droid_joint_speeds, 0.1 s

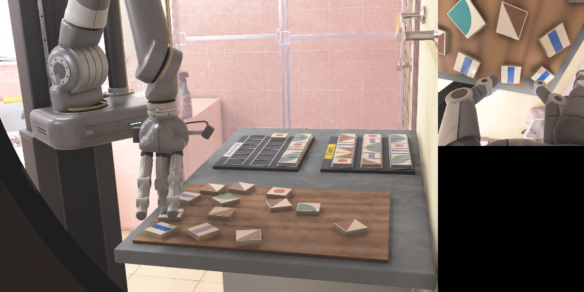R joints -24 20 -23 131 5 35 22, 457 15 56, 1 -2 -100, 76 -64 2, 52, tips 0 -39 176, 30 125 157, 0 36 178, -30 122 159. Torso joints 714. Base. Camera 1471 -527 472, -80 53 -26, 57 82 -6

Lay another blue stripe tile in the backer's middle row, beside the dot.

[0.03, 0.05, 0.03, 0.00, 0.05, -0.06, -0.02, 0.66, 0.000, 0.000, 0.000, 0.000, 0.000, 0.000, 0.000, 0.000, 0.000, 0.000, 0.000, 0.000, -0.001, 0.000, 0.000, 0.00]
